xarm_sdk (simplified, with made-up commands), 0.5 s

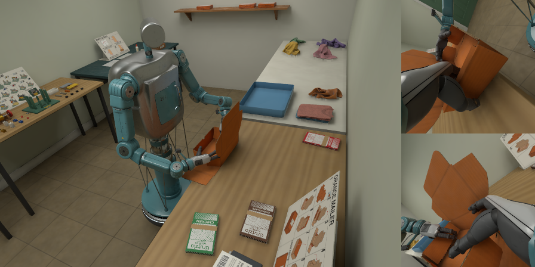R 419 -72 841, -7 100 -5, 99 8 9, 96, tips 15 -12 123, 21 106 124, 4 106 125. L 444 132 784, 40 3 -92, -1 100 3, 44, tips 15 -18 124, 21 -81 125, 4 -73 125. Base. Camera 978 -1041 1686, -44 71 -55, 87 48 -9
right.set_servo_cartesian([419.1, -71.7, 840.9, 117.6, -84.3, 156.6])
right.set_gripper_position(850)
right.move_thumb(15.1, -12.1, 123.0)
right.move_index(20.9, 105.8, 124.1)
right.move_middle(4.4, 106.5, 125.1)
left.set_servo_cartesian([443.7, 132.4, 784.3, 178.3, 23.7, 180.0])
left.set_gripper_position(392)
left.move_thumb(15.2, -18.0, 124.3)
left.move_index(20.6, -81.2, 124.8)
left.move_middle(3.8, -73.4, 124.8)
base.move(0.0, 0.0, 0.0)

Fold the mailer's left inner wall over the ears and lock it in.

right.set_servo_cartesian([418.3, -72.4, 830.9, 126.6, -87.4, 147.7])
right.move_thumb(14.8, -12.1, 123.2)
right.move_index(20.9, 106.0, 124.5)
right.move_middle(-4.4, 105.1, 125.1)
left.set_servo_cartesian([445.0, 130.5, 784.0, 177.9, 20.5, 180.8])
left.set_gripper_position(348)
left.move_thumb(15.2, -20.1, 124.3)
left.move_index(21.5, -73.1, 125.6)
left.move_middle(3.9, -74.1, 125.2)
base.move(-0.1, 0.0, 0.0)
